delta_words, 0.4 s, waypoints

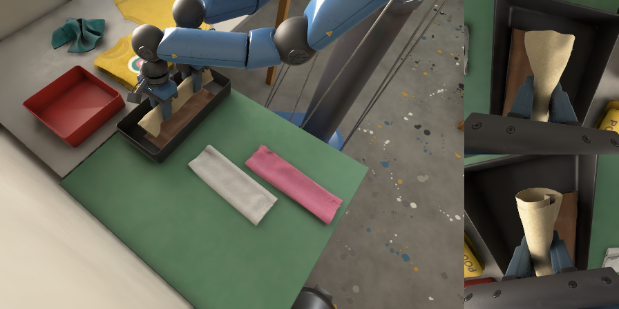R -116 627 574, -7 99 -10, 81 0 -59, 27. L -195 627 470, -7 99 -10, -81 0 59, 26. Base. Camera 1503, 1 88 47, 100 -1 0

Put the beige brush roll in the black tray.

R left 10 down 25 away 5 tipaway 0 close 3 L left 5 down 25 away 5 tipaway 0 close 2 B500500500
